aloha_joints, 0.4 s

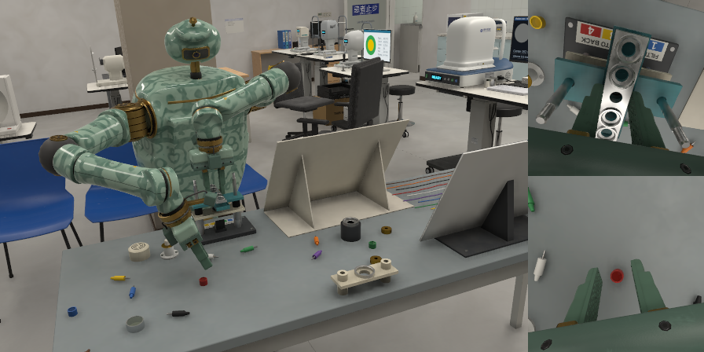R joints 104 60 -100 89 -96 77 -65, 571 -317 69, 13 34 -93, 93 -38 -1, 34. L joints 123 -14 -102 86 137 -90 101, 379 -145 134, 0 0 -100, 36 93 0, 29. Torso joints 232. Base. Camera 1401 -795 603, -73 59 -34, 65 76 -7
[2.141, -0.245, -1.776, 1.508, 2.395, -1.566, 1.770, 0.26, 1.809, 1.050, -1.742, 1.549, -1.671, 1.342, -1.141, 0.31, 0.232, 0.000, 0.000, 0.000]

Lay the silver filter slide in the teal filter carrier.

[2.141, -0.245, -1.775, 1.509, 2.395, -1.566, 1.769, 0.17, 1.807, 1.046, -1.747, 1.555, -1.694, 1.325, -1.117, 0.31, 0.232, 0.000, 0.000, 0.000]
